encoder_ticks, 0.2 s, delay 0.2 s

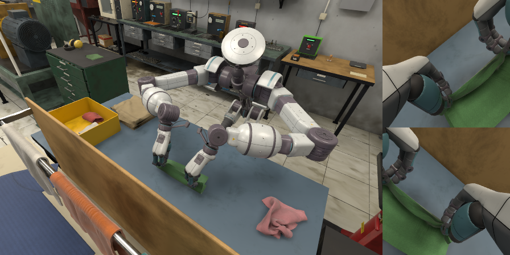R joints 120 35 -78 101 61 -79 52, 819 -32 72, -9 -2 -100, 97 22 -9, 0, tips 22 51 151, 29 72 154, 5 70 153. L joints 126 47 -86 105 65 -74 54, 809 154 68, -9 1 -100, -99 11 9, 0, tips 23 -50 152, 31 -71 155, 5 -69 154. Torso joints 265. Base. Camera 1312 461 825, -65 -45 -61, -60 80 5
3416,2443,1165,3192,2745,1145,2643,0,22,51,151,29,72,154,5,70,153,3484,2588,1072,3247,2788,1203,2668,0,23,-50,152,31,-71,155,5,-69,154,265,0,0,2048

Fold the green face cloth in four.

3400,2417,1161,3126,2751,1163,2605,0,24,74,142,29,55,147,6,63,150,3464,2561,1068,3181,2801,1215,2630,0,25,-74,142,29,-52,147,6,-61,150,265,0,0,2048
